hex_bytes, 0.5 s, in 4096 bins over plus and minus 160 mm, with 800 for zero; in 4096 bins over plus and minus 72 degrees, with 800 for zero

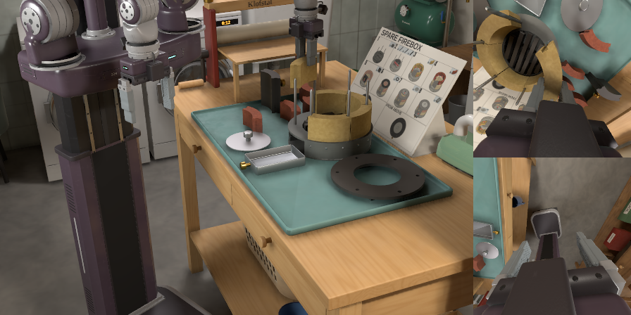R -210 489 1233, 0 100 0, -72 0 -69, 94. L 182 547 1730, 1 100 0, -64 1 77, 32. Base. Camera 792, -2 45 90, 100 4 0

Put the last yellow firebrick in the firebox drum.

800800800800800800000810803C5B800800800FFE800800800
